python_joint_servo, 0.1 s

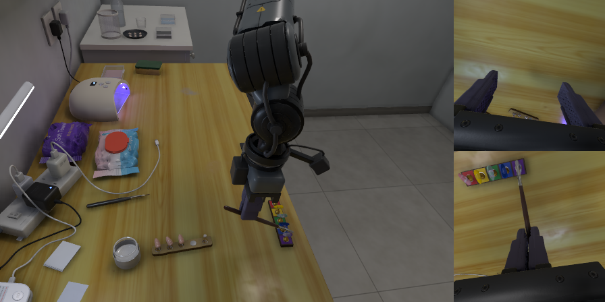R joints 71 33 -106 106 -68 -27 163, 387 -143 110, 8 -1 -100, 4 100 0, 7. L joints -1 3 -14 107 3 -98 12, 434 167 116, 12 0 -99, 0 100 0, 94. Torso joints 498. Base. Camera 512 207 540, -16 -76 -63, -99 16 7
right.servo_j([1.243, 0.579, -1.842, 1.858, -1.183, -0.468, 2.846])
right.gripper.move(0.007)
left.servo_j([-0.021, 0.045, -0.249, 1.860, 0.048, -1.713, 0.205])
left.gripper.move(0.094)
torso.move(0.498)
base.move(0.000, 0.000, 0.000)

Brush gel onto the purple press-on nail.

right.servo_j([1.244, 0.574, -1.838, 1.842, -1.183, -0.462, 2.836])
right.gripper.move(0.008)
